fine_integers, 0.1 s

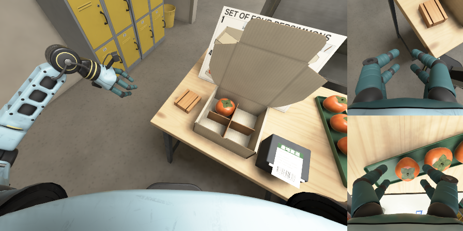R 304 -619 104, 3 0 -100, 87 -49 3, 69, tips 19 -43 131, 19 42 131, -19 43 132, -19 -43 131. L 499 188 106, 30 -54 -79, -87 -49 0, 23, tips 19 20 131, 19 -19 131, -19 -20 131, -19 20 131. Base. Camera 120 1 526, 51 2 -86, 3 -100 0
30435,-61905,10437,26955,15722,421,6934,1894,-4309,13086,1857,4245,13136,-1857,4281,13154,-1857,-4305,13145,49909,18850,10606,23289,-13573,8004,2345,1856,2019,13104,1857,-1946,13067,-1857,-2023,13137,-1857,1997,13095,0,0,0

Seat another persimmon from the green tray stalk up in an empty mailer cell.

30298,-64022,10329,26902,15658,228,6967,1893,-4329,13085,1857,4278,13136,-1857,4310,13154,-1857,-4336,13144,49913,18865,10593,23287,-13571,7998,2360,1856,1953,13097,1857,-1956,13062,-1857,-2033,13132,-1857,1973,13085,5,-2,4
